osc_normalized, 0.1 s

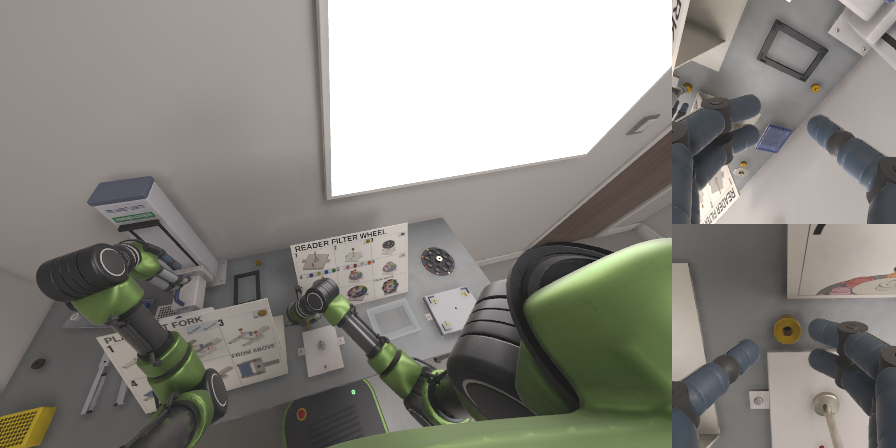R 376 1 859, 10 0 -99, -1 -100 0, 33, tips 0 -25 145, 12 25 147, -12 24 147. L 502 274 1148, 18 -22 -96, 93 36 10, 32, tips 0 25 146, 12 -24 147, -12 -24 147. Base. Camera 106 -24 1678, 61 -21 -77, -32 -95 0

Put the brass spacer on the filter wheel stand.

[0.002, -0.001, -0.024, -0.002, -0.002, 0.034, 0.48, 0.000, 0.000, 0.000, 0.000, 0.000, 0.000, 0.000, 0.000, 0.000, 0.000, 0.000, 0.000, 0.000, 0.000, 0.000, 0.50, 0.000, 0.000, 0.000, 0.000, 0.000, 0.000, 0.000, 0.000, 0.000, 0.000, 0.000, 0.000]
